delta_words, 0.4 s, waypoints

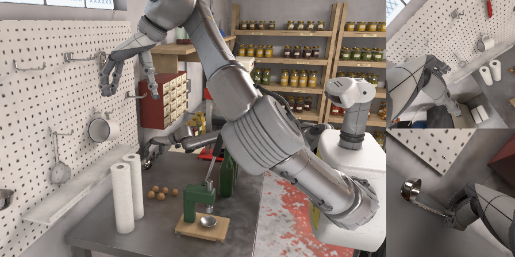R -223 686 1441, -43 90 6, -89 -43 13, 25, tips 15 32 134, 25 73 135, 6 73 135, -11 73 131. L -145 163 707, 0 100 0, 96 0 -28, 104, tips 9 10 133, 25 -112 135, 7 -113 135, -11 -113 131. Camera 710, 0 34 94, 100 -1 0

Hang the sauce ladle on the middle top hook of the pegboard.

R right 1 down 5 tipaway 0 close 10t501505500i500492500m500493500r500492500 L left 1 away 1
